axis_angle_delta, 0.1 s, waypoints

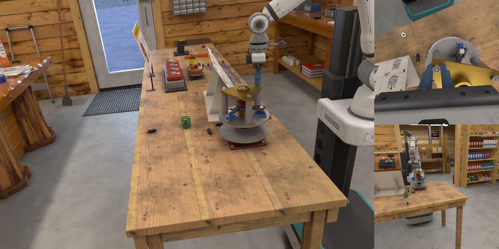R -16 -433 233, 0 0 -100, 98 -20 0, 16. Base. Camera 1104 -730 638, -89 0 -45, 5 99 -9

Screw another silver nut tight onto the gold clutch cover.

position: 0.0 0.0 0.1; rotation: 0.00 0.00 -1.00 28.0; gripper: 0.0
base: 0.0 0.0 0.0
